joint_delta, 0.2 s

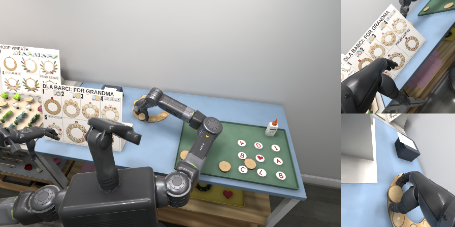R joints 104 38 -72 98 76 -71 22, 605 -93 21, 0 0 -100, 79 61 0, 57, tips 15 10 125, 24 83 126, 6 83 125, -10 41 61, -22 40 56. L joints 106 96 -42 130 120 -85 6, 340 310 146, 3 -3 -100, -79 61 -4, 96, tips 15 12 123, 21 -106 124, 4 -106 125, -13 -107 122, -28 -104 102. Torso joints 106. Base. Camera -246 -168 880, 70 -7 -71, -11 -99 -1

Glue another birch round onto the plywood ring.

R500500500500500500500501t500500500i500500500m500500500r500500504l500500502
